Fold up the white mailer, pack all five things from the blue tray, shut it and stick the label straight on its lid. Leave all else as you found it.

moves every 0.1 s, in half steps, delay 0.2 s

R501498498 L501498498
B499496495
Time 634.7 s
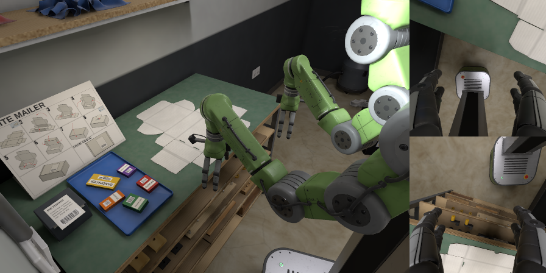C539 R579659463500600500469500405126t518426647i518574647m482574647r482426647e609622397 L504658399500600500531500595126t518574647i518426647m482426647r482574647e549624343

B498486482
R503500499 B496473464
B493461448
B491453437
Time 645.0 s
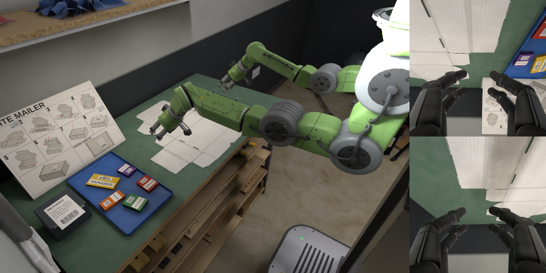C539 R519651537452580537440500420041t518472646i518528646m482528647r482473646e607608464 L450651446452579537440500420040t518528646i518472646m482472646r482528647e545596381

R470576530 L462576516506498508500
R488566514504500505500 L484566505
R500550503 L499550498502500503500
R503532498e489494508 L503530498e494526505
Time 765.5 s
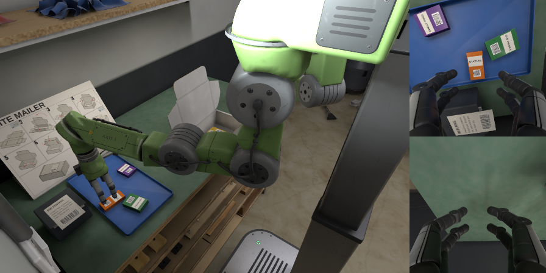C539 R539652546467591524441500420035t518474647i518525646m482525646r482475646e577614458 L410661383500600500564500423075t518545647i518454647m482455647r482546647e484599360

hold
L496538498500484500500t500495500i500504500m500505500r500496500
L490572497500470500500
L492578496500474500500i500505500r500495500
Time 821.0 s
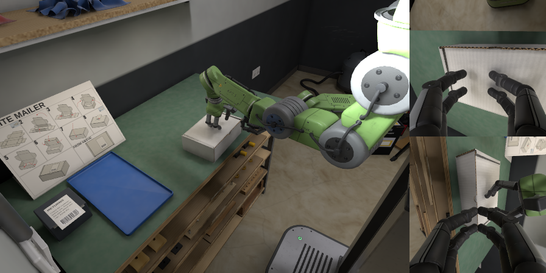C539 R536649452435561545449421535000t518494646i518507646m482506646r482493646e653613435 L510657471511594533443533425039t518527646i518472647m482472647r482528646e552600391

Rm500497498
R502496506499500498500t500502498e499506498 L498498494t500500501i500503500m500503500r500498500
R500486542494500492500t500500499i500499499m500500499r500501499e492510489 L482474471504496499500t500496501i500505500m500505500r500495500
R502476582490500485500t500495500i500504500m500505501r500496500e477506482 L461450442507490500500
R501468602486498480500t500492501i500507501m500508501r500492501 L443456416513480501500t500495499i500506499m500506499r500494499
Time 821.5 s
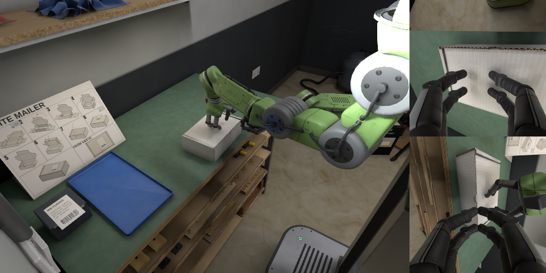C539 R536649454436563544448422535000t518494646i518507646m482506646r482493646e653614435 L510657471511594533444534425037t518527647i518473647m482473647r482527646e552600391

R501470605486498480500m500506501 L434482400517470500500t500490497i500513496m500513496r500487497
R501470605488498479500t500497500r500496500 L429500393519466499500t501500500i500501500m500501500r500500501
R501472605485498479500i500501500 L426500395520464501500t500502501i500497501m500497501r500503501
R504480600477498475500r500501500 L429502399520464501500
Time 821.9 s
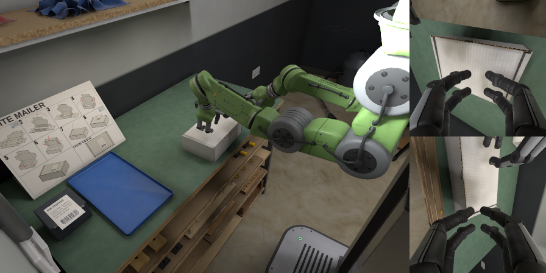C539 R536644475444574537439433542011t518486647i518513647m482513646r482487647e646613432 L497650454505590544456541420019t518518645i518483645m482483645r482517645e553602379

R510490594469498470500m500499500e406470561 L430502400520466501500
R514502583459498466500t500501500e398462584 L431502399518466502500t500501500
R518510571452496463500i500499500 L430500398518464502500i500499500
R513506542466498475500m500499500r500501500 L430500398518464502500
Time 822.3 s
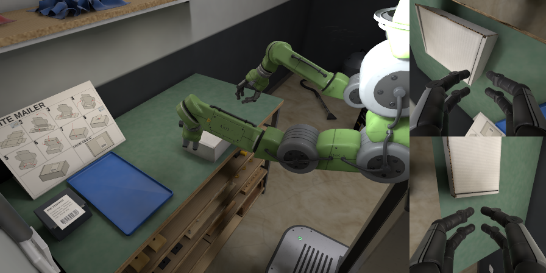C539 R538641494459589521427454550011t518487646i518513647m482513647r482487647e629608440 L482651433492582556477553419028t518522647i518478646m482478647r482522646e556607367

R508500514 L433502398520466501500
L432500396520466501500
R504496495502500499500 L432498394518464502500
L432500396518464502500
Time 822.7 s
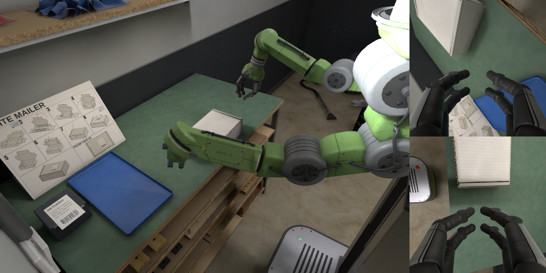C539 R540643502472596502421476557009t518488646i518512647m482512647r482488647e616600453 L466651412477574563496564424030t518523647i518477647m482478647r482523646e557609359

L430502400518464502500
L428502401520464501500
L431502402518464502500
L431502399518462502500
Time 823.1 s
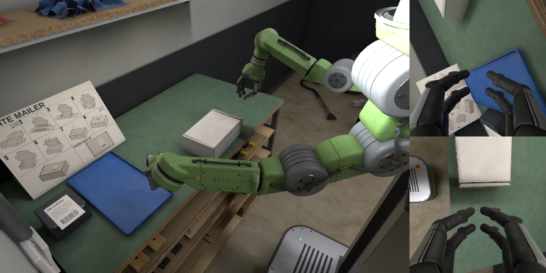C539 R540643501473596502421476556009t518488646i518512647m482512646r482488647e616600453 L451651391461565565514574435030t518523647i518477647m482478647r482523646e554611353

L431500399518462502500
L430498400518464502500
L431500402518464502500
R503500500 L431500402518462502500
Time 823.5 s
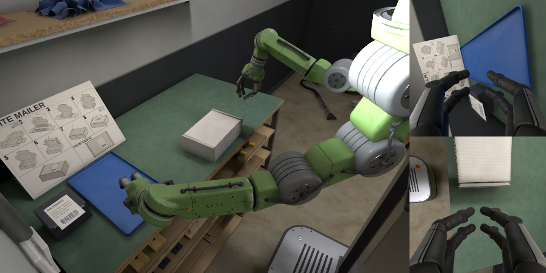C539 R540643501473596502421476556009t518488646i518512647m482512646r482488647e616600453 L436651370445556562529582451030t518523647i518477646m482478647r482523646e548611346

L435500408518464502500
L458498441511478502500
hold
L501498502500498500500
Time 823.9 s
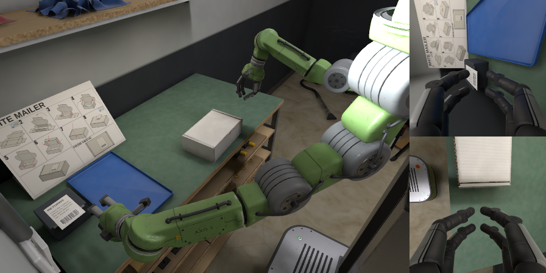C539 R540643501473596502421476556009t518488646i518512647m482512647r482488647e616600453 L421651350430547554537588471030t518523647i518477646m482478647r482523646e539609339

hold
hold
hold
L502498503
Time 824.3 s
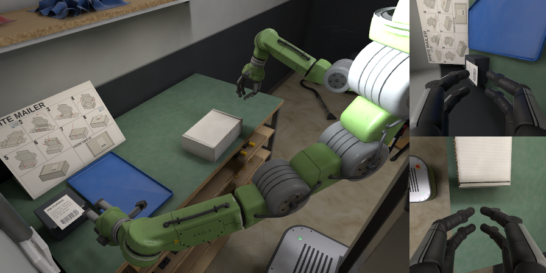C539 R540643501473596502421476556009t518488646i518512647m482512646r482488647e616600453 L421651349429547553538588472030t518523647i518477646m482478647r482523646e538609338

L503498505
hold
hold
hold
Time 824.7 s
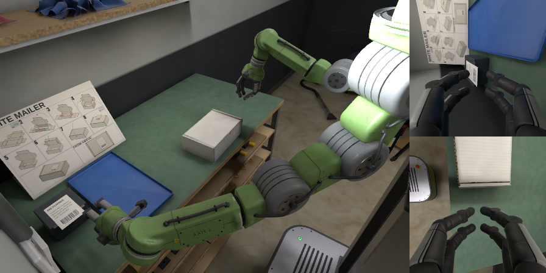C539 R540643501473596502421476556009t518488646i518512647m482512646r482488647e616600453 L421652350430547553538588472030t518523647i518477646m482478647r482523646e538609339

B503502500
B511510500
B520520500
B526526500
B524523500
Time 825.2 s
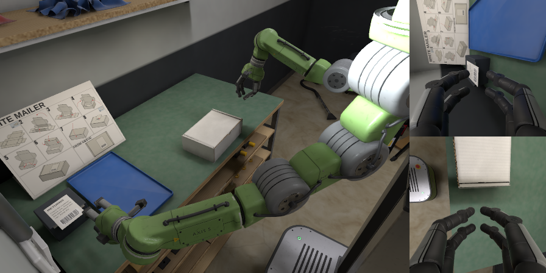C539 R539643501472596502421476556009t518488646i518512647m482512646r482488647e614600453 L420650350429547553537588472030t518523647i518477646m482478647r482523646e536609338

B514513500
hold
hold
hold
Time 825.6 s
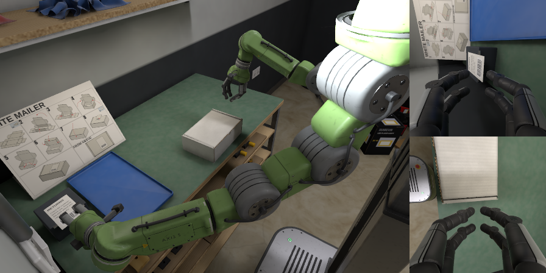C539 R523644499474597502421477556009t518488646i518512647m482512647r482488647e601600451 L404654347430548553539588472030t518523647i518477646m482478647r482523646e523609336

hold
hold
L484512499
hold
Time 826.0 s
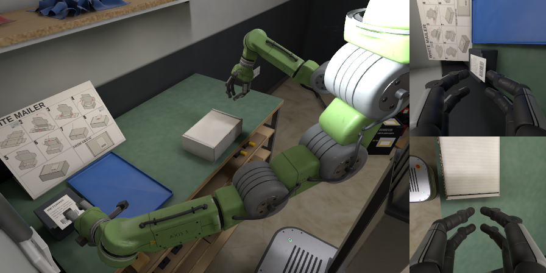C539 R529642500472596502421476557009t518488646i518512647m482512647r482488647e603600451 L409650348429547553537588472030t518523647i518477646m482478647r482523646e525609337

hold
hold
hold
L502542510509498513500
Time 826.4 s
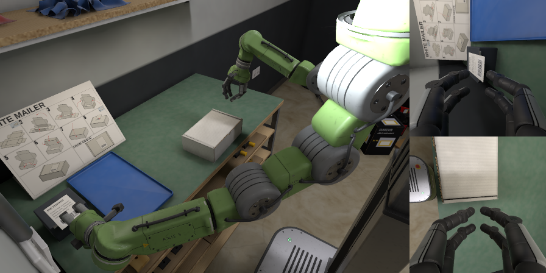C539 R525643499473596502421477556009t518488646i518512647m482512647r482488647e602600451 L405652348430547553538588472030t518523647i518477646m482478647r482523646e524609336

R497500500 L497586517517498525500
L499578513514496520500
L498528501
hold
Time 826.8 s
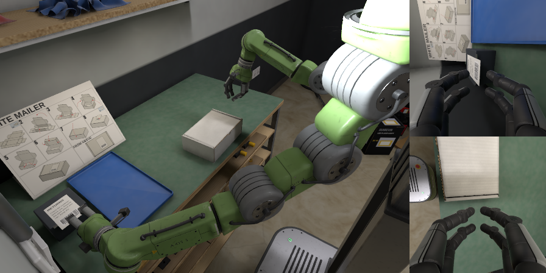C539 R526643499473596502421476556009t518488646i518512647m482512646r482488647e602600451 L407659350426538555531592477030t518523647i518477646m482477647r482523646e523613336

hold
hold
hold
hold
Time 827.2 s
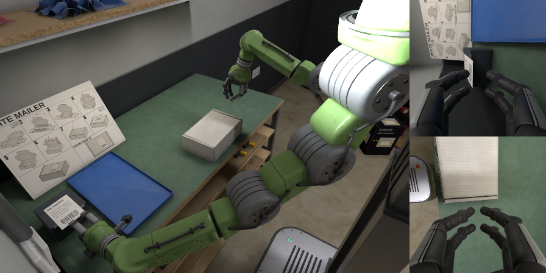C539 R526643499473596502421476556009t518488646i518512647m482512647r482488647e602600451 L406663350424534555527594480030t518523647i518477646m482477647r482523646e524615336

L502498499
hold
hold
L503496500
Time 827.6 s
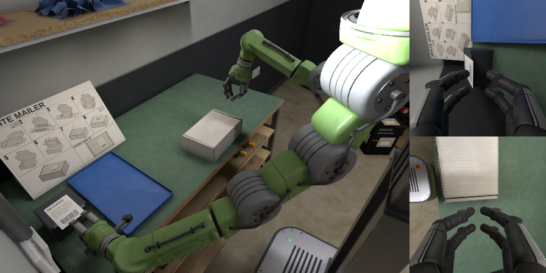C539 R526643499473596502421477556009t518488646i518512647m482512647r482488647e602600451 L406663350424534555527594480030t518523647i518477646m482477647r482523646e524615336

hold
L493496505t500495500i500505500m500505500r500495500
L482496513500502500500
L471494518t500497499i500503499m500504499r500497499
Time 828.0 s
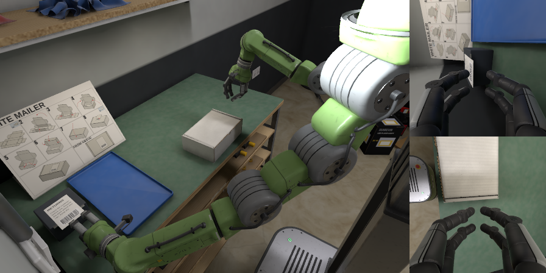C539 R526643499473596502421476556009t518488646i518512647m482512647r482488647e602600451 L406663350424534555527594480030t518523647i518477646m482477647r482523646e524615336

L468492520500502500500t500490496i500514495m500515495r500486495
L469492522t500499500i500501500m500501500r500499500
L473494521t500493498i500509497m500509497r500491497
L482496515t500503502i500496502m500495502r500504502
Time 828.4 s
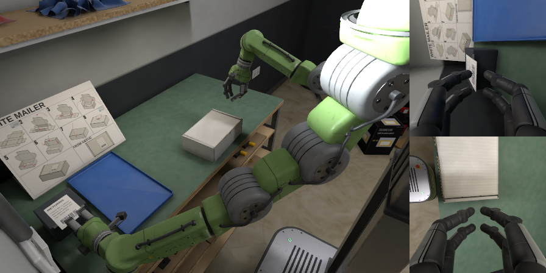C539 R526643499473596502421476556009t518488646i518512647m482512647r482488647e602600451 L401662353424534556527594480017t518517645i518483645m482484645r482516645e517612336

Lt500496499i500506498m500506498r500494498
L500496503t500490496i500515494m500515494r500485494
Lt500502501i500497502m500496502r500504502
Lt500501503i500497504m500493504r500503504
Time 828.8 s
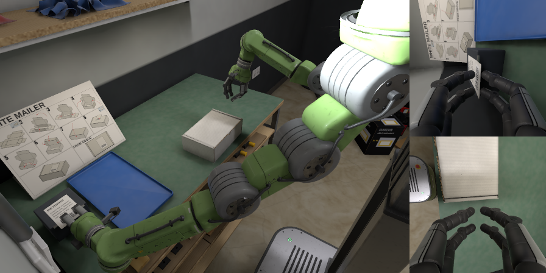C539 R526643499473596502421476556009t518488646i518512647m482512647r482488647e602600451 L396662356424534556527594480011t518514645i518487645m482488645r482512645e512609337

Lt500502501i500498502m500500501r500500501
Lt500489495i500516492m500518492r500483492
Lt500481489i500529482m500531482r500471482
Lt500481489i500527482m500528482r500473482
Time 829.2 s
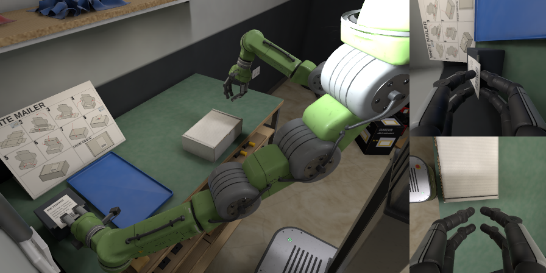C539 R526643499473596502421476556009t518488646i518512647m482512647r482488647e602600451 L396662356424534556527594480006t518511646i518489646m482488646r482511646e512609337

Lt500483491i500525485m500526484r500474484
Li500524485
hold
L504492499
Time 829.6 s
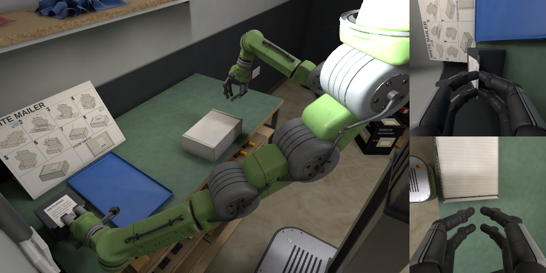C539 R526643499473596502421476556009t518488646i518512647m482512647r482488647e602600451 L396662356424534556527594480000t518506643i518496642m482495643r482506643e512609337

L506482498
L509468496r500474484
L513460494499500498500
L513452494498500497500
L513446494495500496500
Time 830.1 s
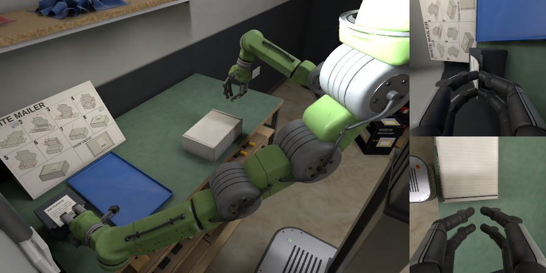C539 R526643499473596502421477556009t518488646i518512647m482512647r482488647e602600451 L396659356425534556527594480000t518506643i518496642m482495643r482506643e514610337

L514442492494500495500
L516440491495502493500
Re498502501 L514452492e509480499
L507474495499500498500
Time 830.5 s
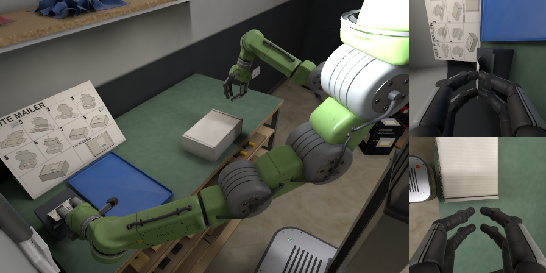C539 R526643499473596502421476556009t518488646i518512647m482512647r482488647e602600451 L399649354425538555530592477000t518506643i518496642m482495643r482506643e519609338

hold
hold
L503498500
L520496518
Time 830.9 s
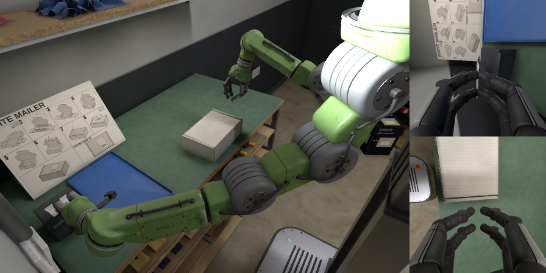C539 R526643499473596502421476556009t518488646i518512647m482512646r482488647e602600451 L400643353426541554532591476000t518506643i518496642m482495643r482506643e520606338

L551494547
L575494572499500498500
L582490582
L576490586
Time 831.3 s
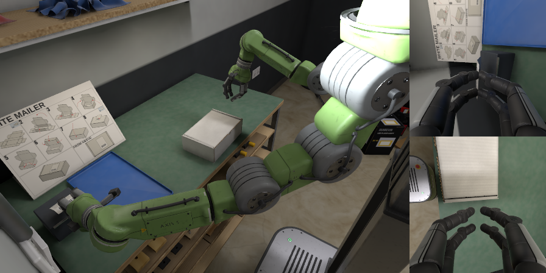C539 R525643499473596502421477556009t518488646i518512647m482512647r482488647e602600451 L404643357427541554533591476000t518506643i518496642m482495643r482506643e525609340

L568494589500500500500
L557494594
L548494599499500498500
L542492600
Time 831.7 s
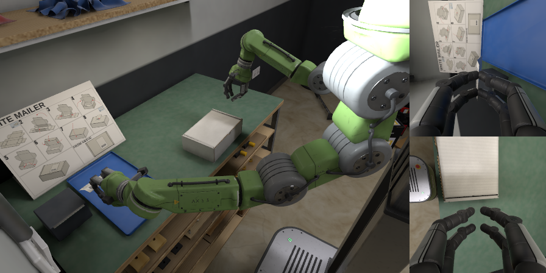C539 R526643499473596502421476556009t518488646i518512647m482512647r482488647e602600451 L419642374426542553534591475000t518506643i518496642m482495643r482506643e542613348

L539492604
L536494607500500500500
L532494607500500497500
L534494603
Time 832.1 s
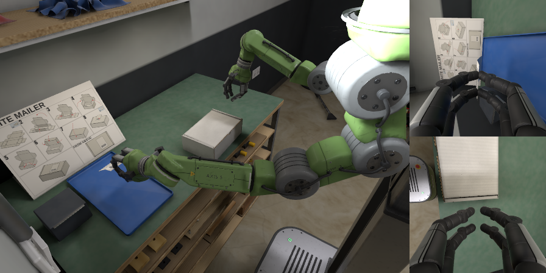C539 R526643499473596502421477556009t518488646i518512647m482512647r482488647e602600451 L428641395427543552535590474000t518506643i518496642m482495643r482506643e551613353

L539494600499500498500
L551494594
L563494585
L575496579
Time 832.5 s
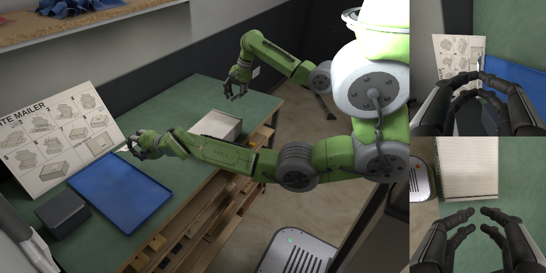C539 R526643499473596502421477556009t518488646i518512647m482512647r482488647e602600451 L435640417427544552536590474000t518506643i518496642m482495643r482506643e553612357

L580494576500500500500
L582496572
L584496568
L589496557500500497500
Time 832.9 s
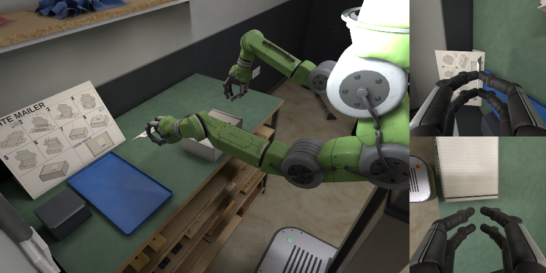C539 R526643499473596502421476556009t518488646i518512647m482512647r482488647e602600451 L449639434427545551536589474000t518506643i518496642m482495643r482506643e559611358

L596496542
L603494528
L608496517500500500500
L607496513
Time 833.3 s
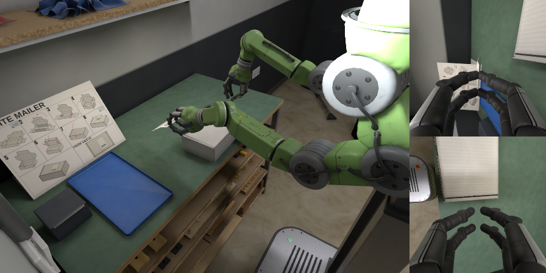C539 R526643499473596502421477556009t518488646i518512647m482512647r482488647e602600451 L467639446427546551537589474000t518506643i518496642m482495643r482506643e565611356

L605498514499500498500
R486490498500500493500 L599502526
R458474496498500477500 L588506545
R435460495497500465500 L573510566
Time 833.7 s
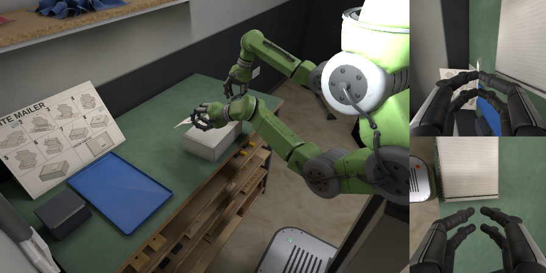C539 R526643499473596502421476556009t518488646i518512647m482512647r482488647e602600451 L490638449427546551538589473000t518506643i518496642m482495643r482506643e571611349

R427456493496500463500e431452524 L562512584e485492562
R442464494498500472500 L545512571499500498500
R472476498498500484500 L527504535
hold
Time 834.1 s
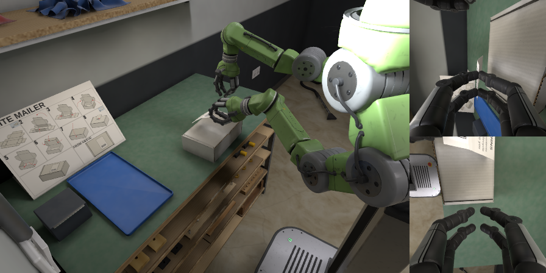C539 R516637498493600500418494557009t518488646i518512647m482512646r482488647e584590458 L505639462427546550538589473000t518506643i518496642m482495643r482506643e569612355

L507496495
hold
hold
hold
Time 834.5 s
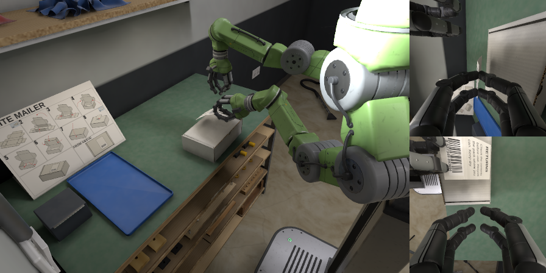C539 R512634498500600499418500557009t518488646i518512647m482512646r482488647e578585460 L509640467427547550538588473000t518506643i518496642m482495643r482506643e568611359

R496502501 L494502499
L496502498
hold
R502496496 L502498496
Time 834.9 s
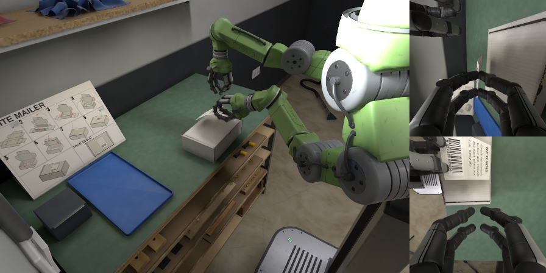C539 R512634498500600499418500557009t518488646i518512647m482512646r482488647e578585460 L508640467427547550538588473000t518506643i518496642m482495643r482506643e568611359

hold
hold
L498516501
L497532500
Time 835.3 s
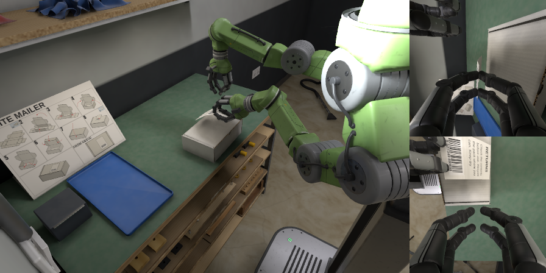C539 R512634498500600500418500557009t518488646i518512647m482512646r482488647e578585460 L508640466427547550538588473000t518506643i518496642m482495643r482506643e568611359

L500538497502500499500
L505532494
L510524490
R499502491 L515520490
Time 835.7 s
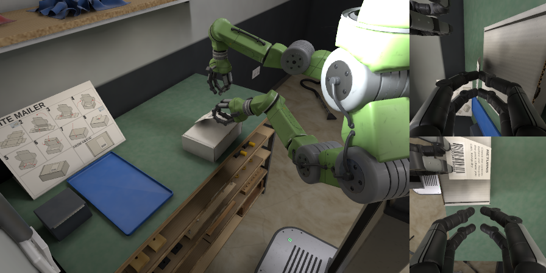C539 R511634498500600499418500557009t518488646i518512647m482512646r482488647e578585460 L508646467427547550539588473000t518506643i518496642m482495643r482506643e568613359

R477524465 L516520488
R454550435 L516520488
R441562417e469512466 L512520489e502506496
R440566415 L510520490e502506496
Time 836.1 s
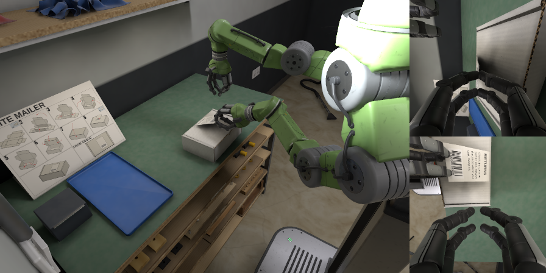C539 R510636496500600499418500557009t518488646i518512647m482512646r482488647e577586459 L510651465427547550539588473000t518506643i518496642m482495643r482506643e569614358

R449574428501500502500 Le502500499
R464580445
R481564469 L501498502
R495542489 Lt500488493i500518490m500519489r500480488
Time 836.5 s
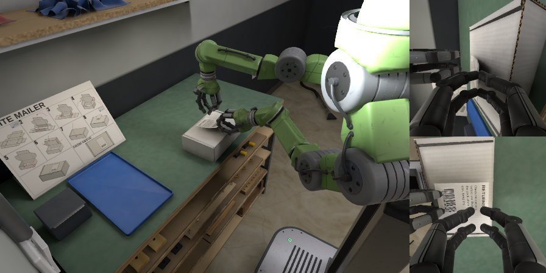C539 R498651480501600500418501557009t518488646i518512647m482512646r482488647e570589453 L512655463428547550539588474000t518506643i518496642m482495643r482506643e569615356

R502520499 L501498502t500496498i500506497m500507497r500493497
L500494500t500501500i500499500m500499500r500501500
L498494501t500501500i500499500m500499500r500501500
L498494501t500502500i500498500m500498500r500501500
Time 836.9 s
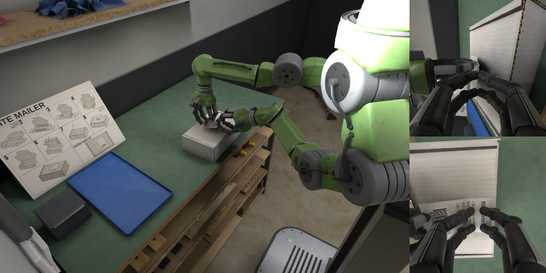C539 R495659476500600500418500557008t518488646i518511646m482511646r482488646e568593451 L512654464427547550539588474000t518506643i518495643m482495643r482506643e569615356

L498494501t500502500i500498500m500498500r500502500
Rm500501501 L498494501t500507501i500493501m500492501r500507501
L498494501t500517502i500485502m500485502r500517502
Ri500501501 L498494501t500526502i500479503m500480502r500526502
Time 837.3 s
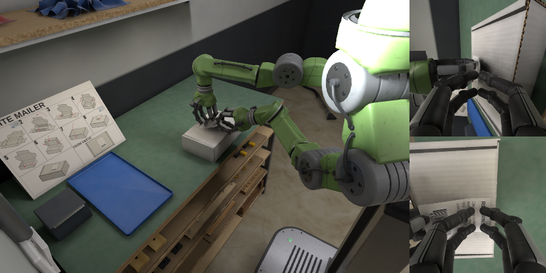C539 R495659476499600500418499557008t518488646i518511646m482511646r482488646e568593451 L511653464428547551539588474000t518509644i518493643m482493644r482508644e569614357

L498494501t500525501i500483502m500483502r500526501
Lt500519500i500489501r500521500
L498496501i500495501r500513500
Ri500502501m500502501 Lt500495500i500508499m500509499r500493500
